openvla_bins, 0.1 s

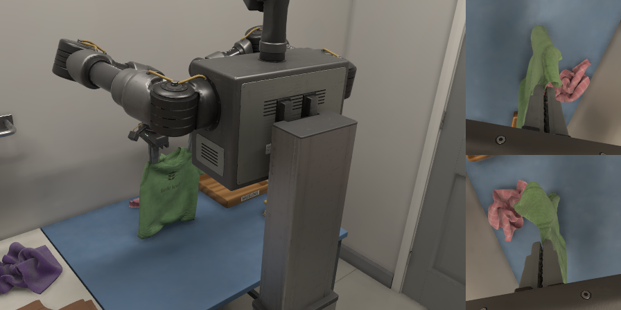R -145 -24 1611, -21 86 47, 63 49 -60, 2. L -263 15 1516, -9 81 58, -64 -49 59, 2. Base. Camera 1755, 4 -91 -41

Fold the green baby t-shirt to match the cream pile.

135 141 125 126 128 126 2 135 141 124 127 129 127 3 128 128 128
